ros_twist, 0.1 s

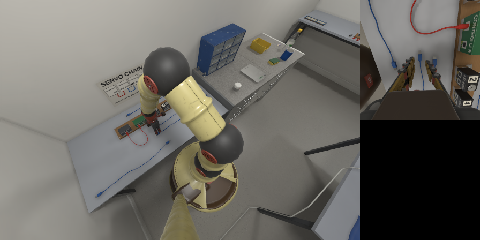R 435 103 885, 0 0 -100, 100 2 0, 32. Base. Camera 30 157 1728, 40 -26 -88, -55 -84 0

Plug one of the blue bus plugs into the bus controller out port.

twist: {linear: {x: 0.001, y: -0.030, z: -0.133}, angular: {x: 0.00, y: 0.01, z: 0.05}}
gripper: {position: 0.032}
cmd_vel: {linear: {x: 0.000, y: 0.000}, angular: {z: 0.00}}
